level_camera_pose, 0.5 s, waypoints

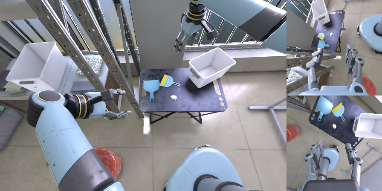R 144 441 469, -5 100 6, 83 1 55, 60. L -107 425 201, 58 73 37, 18 33 -93, 60. Camera 1287, -8 88 47, 100 9 0
R536610367495600506583501555060 L473606300558573537518533407060

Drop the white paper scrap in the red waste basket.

R535641368500600500584500555060 L474638301562567542528531409060
